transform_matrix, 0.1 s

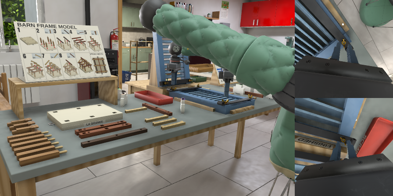R 854 -382 102, 0 0 -100, -26 97 0, 21. L 479 -291 101, 0 0 -100, -41 91 0, 21. Base. Camera 12 930 364, 61 -76 -23, -78 -63 3
right matrix: -0.966 -0.260 0.000 0.854 -0.260 0.965 -0.001 -0.382 0.001 -0.001 -1.000 0.102; gripper: 0.021
left matrix: -0.912 -0.410 -0.003 0.479 -0.410 0.912 0.003 -0.291 0.002 0.004 -1.000 0.101; gripper: 0.021
base: 0.000 0.000 0.000

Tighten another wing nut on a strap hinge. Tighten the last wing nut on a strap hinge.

right matrix: -0.966 -0.259 -0.001 0.854 -0.259 0.966 -0.003 -0.382 0.002 -0.002 -1.000 0.092
left matrix: -0.911 -0.411 -0.002 0.479 -0.411 0.911 0.002 -0.290 0.001 0.003 -1.000 0.092
